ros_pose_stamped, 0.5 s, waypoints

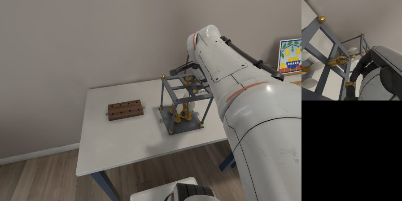R 473 -237 1122, -5 -47 -88, 97 -23 6, 2, tips 24 49 154, 26 80 157, 9 64 89, -14 61 79, -31 59 72. Base. Head -14 43. Camera 21 136 1496, 71 -18 -68, -25 -97 0
pose: {position: {x: 0.4731, y: -0.2373, z: 1.1224}, orientation: {x: 0.766, y: 0.595, z: -0.169, w: 0.173}}
gripper: {position: 0.0021}
thumb: {thumb_x: 0.0243, thumb_y: 0.0487, thumb_z: 0.1545}
index: {index_x: 0.0264, index_y: 0.0803, index_z: 0.1567}
middle: {middle_x: 0.0090, middle_y: 0.0639, middle_z: 0.0886}
ring: {ring_x: -0.0141, ring_y: 0.0612, ring_z: 0.0794}
little: {little_x: -0.0311, little_y: 0.0592, little_z: 0.0720}
base: {forward: 0.0000, left: 0.0000, turn_left: 0.000}
head: {pan: -0.250, tilt: 0.750}

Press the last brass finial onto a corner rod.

pose: {position: {x: 0.4334, y: -0.1259, z: 1.1304}, orientation: {x: 0.858, y: 0.448, z: -0.209, w: 0.139}}
gripper: {position: 0.0000}
thumb: {thumb_x: 0.0254, thumb_y: 0.0573, thumb_z: 0.1511}
index: {index_x: 0.0278, index_y: 0.0715, index_z: 0.1523}
middle: {middle_x: 0.0090, middle_y: 0.0639, middle_z: 0.0885}
ring: {ring_x: -0.0143, ring_y: 0.0616, ring_z: 0.0791}
little: {little_x: -0.0302, little_y: 0.0586, little_z: 0.0728}
base: {forward: 0.0000, left: -0.0001, turn_left: 0.000}
